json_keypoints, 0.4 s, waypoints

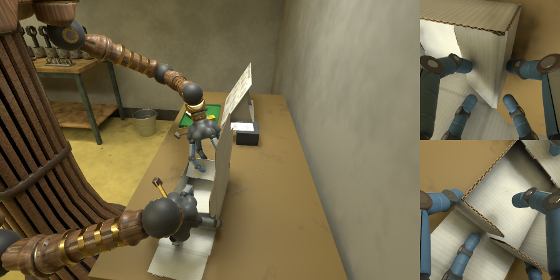R 648 -129 42, -6 63 -77, 100 -1 -8, 160, tips 0 -69 180, 60 0 179, -1 111 176, -40 0 177. L 691 104 82, 34 -32 -88, -65 59 -47, 74, tips 0 47 179, 49 -3 179, 0 -47 179, -47 0 179. Base. Camera 831 -591 659, -18 82 -55, 98 21 -1
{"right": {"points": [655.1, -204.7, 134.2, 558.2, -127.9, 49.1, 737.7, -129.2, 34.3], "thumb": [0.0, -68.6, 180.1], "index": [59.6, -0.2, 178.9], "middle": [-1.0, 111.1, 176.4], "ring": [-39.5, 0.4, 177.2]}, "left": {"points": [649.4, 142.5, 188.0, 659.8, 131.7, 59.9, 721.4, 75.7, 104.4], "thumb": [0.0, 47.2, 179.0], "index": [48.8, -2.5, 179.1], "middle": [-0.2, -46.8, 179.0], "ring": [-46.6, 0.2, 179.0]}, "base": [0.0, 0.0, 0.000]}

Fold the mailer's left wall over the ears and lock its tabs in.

{"right": {"points": [655.0, -204.0, 124.7, 565.5, -124.7, 41.9, 729.4, -125.8, 27.2], "thumb": [0.0, -58.6, 178.9], "index": [59.8, -0.2, 178.8], "middle": [-0.2, 96.8, 180.9], "ring": [-53.9, -0.1, 181.0]}, "left": {"points": [648.3, 119.4, 169.3, 661.5, 143.4, 43.4, 717.7, 73.7, 70.9], "thumb": [0.0, 46.4, 179.3], "index": [48.5, 2.1, 179.8], "middle": [-0.1, -47.1, 179.1], "ring": [-46.9, 0.9, 179.0]}, "base": [0.0, -0.1, 0.000]}
